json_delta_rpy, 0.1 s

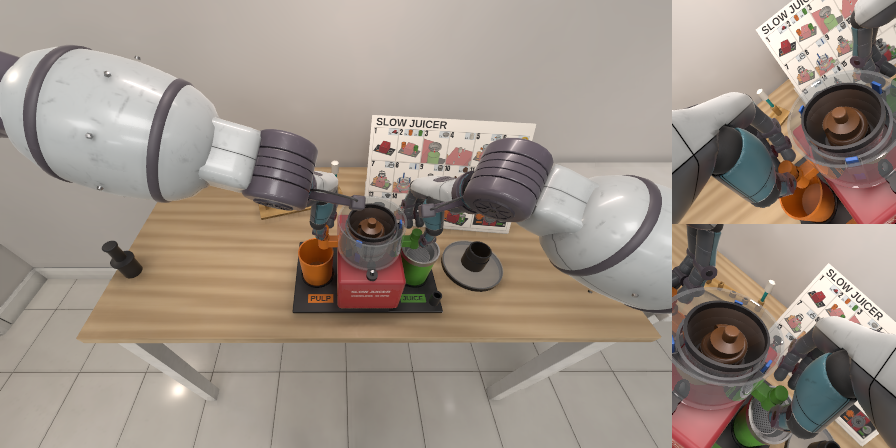R 600 -176 183, 0 0 -100, 98 18 0, 33, tips 21 31 153, 34 85 155, 9 84 154. L 600 28 195, -1 0 -100, -99 17 1, 11, tips 21 -42 153, 34 -76 155, 8 -71 154. Base. Head 0 48. Camera 203 0 642, 67 0 -74, 0 -100 0

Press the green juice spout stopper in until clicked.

{"right": {"grip": 0.28}, "left": {"position": {"x": 0.0, "y": 0.0, "z": 5.1}, "grip": 0.00}}
